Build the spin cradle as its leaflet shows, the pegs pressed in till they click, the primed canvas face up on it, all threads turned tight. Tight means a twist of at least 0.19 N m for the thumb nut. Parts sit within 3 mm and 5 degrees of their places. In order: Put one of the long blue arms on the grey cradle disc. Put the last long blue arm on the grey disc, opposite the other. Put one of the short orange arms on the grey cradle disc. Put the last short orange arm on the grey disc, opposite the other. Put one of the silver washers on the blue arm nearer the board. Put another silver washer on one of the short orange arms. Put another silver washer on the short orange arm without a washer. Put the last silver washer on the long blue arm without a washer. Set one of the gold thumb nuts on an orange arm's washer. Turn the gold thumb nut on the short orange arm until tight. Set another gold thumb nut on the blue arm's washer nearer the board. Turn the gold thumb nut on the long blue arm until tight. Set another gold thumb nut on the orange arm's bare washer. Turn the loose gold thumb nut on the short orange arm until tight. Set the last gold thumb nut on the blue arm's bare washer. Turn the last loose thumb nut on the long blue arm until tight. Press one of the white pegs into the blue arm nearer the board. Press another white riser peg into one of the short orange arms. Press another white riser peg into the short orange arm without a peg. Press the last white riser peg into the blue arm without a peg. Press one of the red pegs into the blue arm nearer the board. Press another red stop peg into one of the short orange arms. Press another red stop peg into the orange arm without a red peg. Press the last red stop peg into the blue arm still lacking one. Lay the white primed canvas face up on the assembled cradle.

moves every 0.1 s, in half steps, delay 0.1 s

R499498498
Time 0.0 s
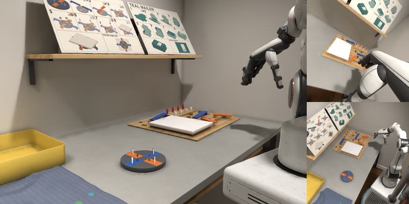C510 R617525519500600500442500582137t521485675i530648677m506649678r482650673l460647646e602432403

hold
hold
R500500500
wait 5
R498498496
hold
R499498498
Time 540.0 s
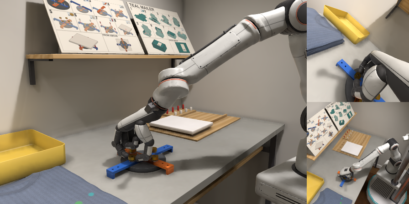C510 R483582443499600499413500549015t523541655i526590657m509563599r486559588l469558580e606469443

Rt486504500i514496500
Rt486507500i513493500
Rt491507499i506494499
Rt499507499i500493499
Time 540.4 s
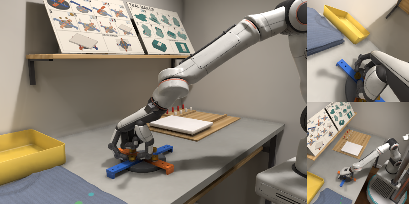C510 R483582443499600499413500549005t507547655i542584656m509563599r486559588l469558580e606469443

Rt505508499i496493498
Rt506507499i496493498
Rt505504499i496496498
Rt506502499i496497498
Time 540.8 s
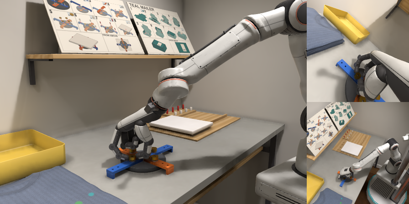C510 R483582443499600499413500549000t510552655i539580656m509563599r486559588l469558580e606469443

Rt507502499i495497498
Rt508501499i494498498
Rt509502498i493498498
Rt510502498i493497498
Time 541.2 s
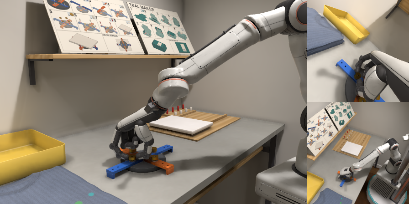C510 R483582443499600499413500549005t514548655i533584657m509563599r486559588l469558580e606469443

Rt510503497i494496497
Rt509505497i496496497
hold
Rt503498500i499502500
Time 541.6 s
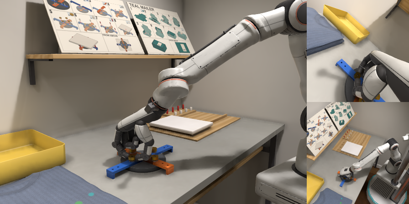C510 R484582444499600499413500549008t522545655i526586656m509563599r486559588l469558580e606469443

Rt502495500i499505500
Rt500496500i501505500
Rt494498500i506502500
Rt488503500i512497500
